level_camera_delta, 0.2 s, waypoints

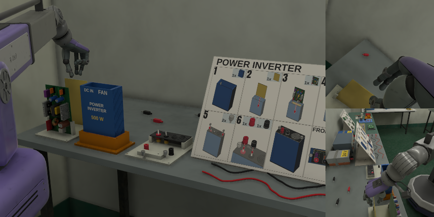R -319 338 1552, 0 100 -1, 51 0 86, 20, tips 15 30 122, 24 65 123, 6 65 123, -8 31 78, -18 32 70. Base. Camera 535, -1 29 96, 100 2 0

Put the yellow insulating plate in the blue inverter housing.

R499523502501500500500t500500500i500500500m500500500r500500499l500500500 B500500500
